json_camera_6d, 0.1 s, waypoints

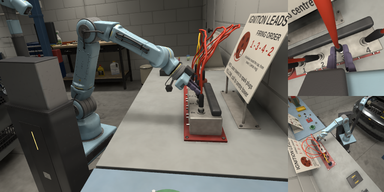R 214 -27 761, 76 66 0, -35 40 -85, 16. Base. Camera 409, -9 -93 -37
{"arm": {"position": [0.214, -0.027, 0.761], "rotation": [0.555, -0.643, -0.529, -0.348, 0.397, -0.849], "gripper": 0.016}, "base": [0.000, 0.000, 0.000]}

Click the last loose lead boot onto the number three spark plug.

{"arm": {"position": [0.213, -0.028, 0.761], "rotation": [0.555, -0.640, -0.531, -0.349, 0.400, -0.848], "gripper": 0.025}, "base": [0.001, 0.000, 0.000]}
